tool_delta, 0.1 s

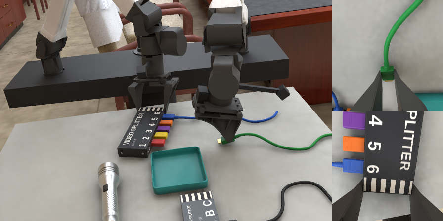R -95 493 942, -5 98 -17, -98 -1 21, 70. L 90 489 776, -24 97 7, 5 8 -100, 19. Camera 513, -5 47 88, 99 11 0

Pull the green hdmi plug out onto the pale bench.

R502496500501501493490 L462508491502474519495
